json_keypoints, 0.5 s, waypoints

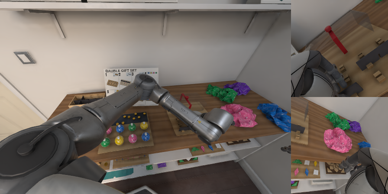R 477 -401 958, 0 0 -100, 100 0 0, 104, tips 9 -10 133, 25 112 135, 6 113 135, -11 113 131. L 572 -64 854, 0 0 -100, -82 -57 0, 12, tips 16 -36 134, 25 -64 136, 7 -64 136, -11 -43 71. Base. Head 27 40. Camera 130 36 1376, 68 35 -64, 46 -89 0
{"right": {"points": [477.7, -401.1, 1078.3, 415.6, -401.2, 958.5, 539.3, -401.2, 958.2], "thumb": [8.8, -10.0, 133.1], "index": [24.9, 112.3, 134.9], "middle": [6.5, 112.7, 135.3], "ring": [-11.4, 113.1, 131.3]}, "left": {"points": [571.8, -63.6, 973.7, 559.2, -73.0, 853.6, 585.5, -54.7, 853.7], "thumb": [16.1, -35.8, 134.4], "index": [25.2, -64.1, 136.0], "middle": [6.6, -63.9, 135.9], "ring": [-10.9, -43.4, 71.3]}, "base": [0.0, 0.0, 0.000], "head": [0.475, 0.695]}

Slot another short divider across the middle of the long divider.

{"right": {"points": [477.7, -401.2, 1078.2, 415.7, -401.4, 958.3, 539.4, -401.3, 958.2], "thumb": [8.8, -9.9, 133.1], "index": [24.9, 112.2, 134.9], "ring": [-11.4, 113.0, 131.4]}, "left": {"points": [572.4, -63.5, 964.7, 564.7, -69.7, 844.7, 581.1, -58.3, 844.7], "thumb": [16.8, -41.2, 134.5], "index": [25.4, -56.0, 135.4], "middle": [6.5, -57.4, 135.2], "ring": [-10.9, -43.5, 70.8]}}
